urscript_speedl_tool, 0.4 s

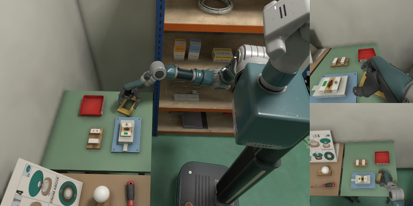R -113 902 645, -22 75 -63, -94 1 33, 40, tips 15 9 124, 15 85 126, 6 43 74, -10 40 66, -21 39 59. Camera 992, 2 81 59, 100 -2 0

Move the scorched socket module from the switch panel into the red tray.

speedl(in_tool([0.135, -0.053, 0.098, 0.36, 0.11, -0.39]), a=5)
rq_move(201)
set_thumb([0.000, 0.005, 0.000])
set_index([0.000, -0.014, 0.000])
set_middle([0.000, 0.000, 0.002])
set_ring([-0.002, 0.000, 0.001])
set_little([0.001, 0.000, 0.001])
